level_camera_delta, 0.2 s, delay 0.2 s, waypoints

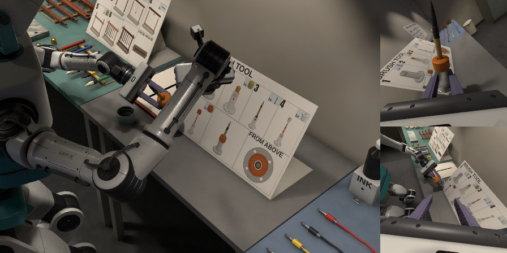R 16 734 1051, -12 74 66, 99 0 17, 70. L -52 955 1266, 82 33 -48, -57 58 -58, 29. Camera 1075, 0 63 77, 100 0 0

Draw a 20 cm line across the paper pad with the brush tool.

R500500500500500500500 L508544436451498538471
